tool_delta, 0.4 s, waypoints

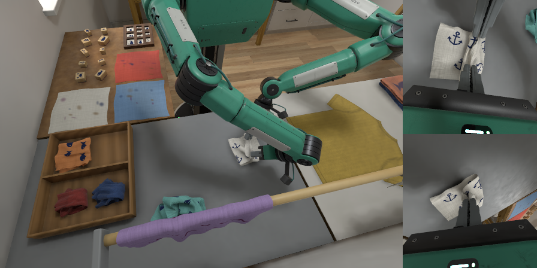R 226 654 315, -46 83 32, -89 -41 -22, 2. L 212 655 395, -26 83 -50, -88 -41 -23, 2. Base. Camera 719, 2 85 52, 100 -3 0

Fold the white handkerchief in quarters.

R508478515498501502501 L493478515498500499499
